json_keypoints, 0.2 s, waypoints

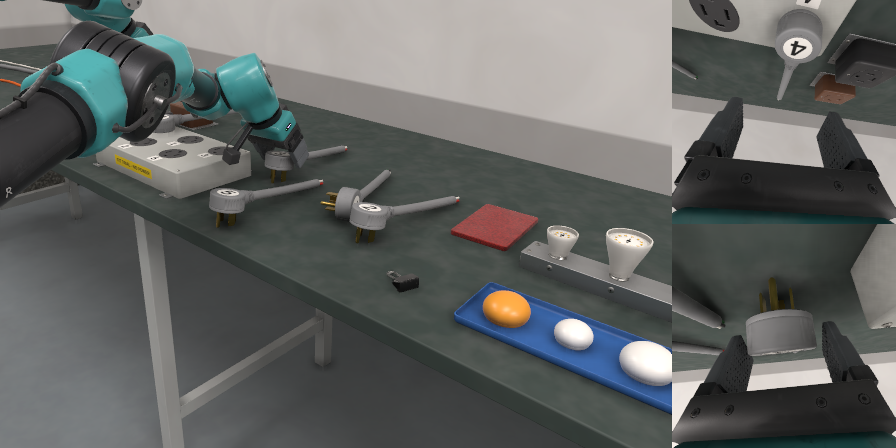R 943 -58 55, 54 -7 -84, 12 99 -1, 75. L 937 259 181, 58 -15 -80, 25 97 0, 80. Camera -27 -646 432, 82 39 -43, 45 -89 3
{"right": {"points": [878.1, -49.9, 155.5, 937.2, -105.6, 55.3, 948.2, -11.2, 54.3]}, "left": {"points": [868.0, 277.4, 276.8, 950.1, 307.5, 180.6, 924.8, 210.8, 180.7]}}

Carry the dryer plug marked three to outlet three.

{"right": {"points": [878.2, -50.2, 155.6, 938.9, -92.0, 55.1, 946.7, -25.4, 54.5]}, "left": {"points": [867.9, 277.5, 276.8, 950.0, 307.6, 180.6, 924.8, 210.9, 180.7]}}
